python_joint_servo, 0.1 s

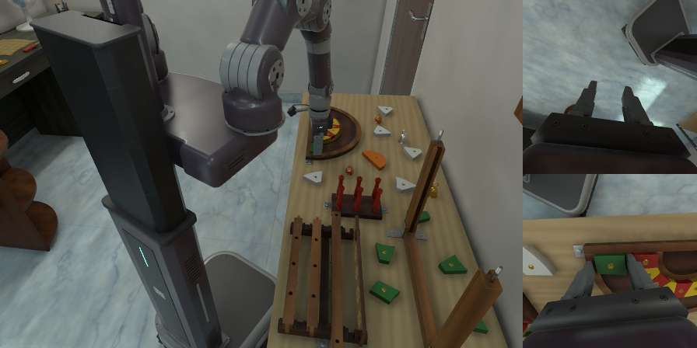R joints -7 50 49 64 0 17 61, 442 -139 32, 0 0 -100, 80 60 0, 59. L joints 65 26 36 128 0 -10 65, 150 384 151, 0 0 -100, -76 -65 0, 47. Torso joints 798. Base. Camera -438 -604 745, 59 48 -65, 60 -80 -4
right.servo_j([-0.130, 0.871, 0.859, 1.114, -0.003, 0.299, 1.066])
right.gripper.move(0.059)
left.servo_j([1.138, 0.452, 0.634, 2.227, -0.003, -0.171, 1.137])
left.gripper.move(0.047)
torso.move(0.798)
base.move(0.000, 0.000, 0.000)

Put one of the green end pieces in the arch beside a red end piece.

right.servo_j([-0.134, 0.852, 0.863, 1.127, -0.010, 0.295, 1.076])
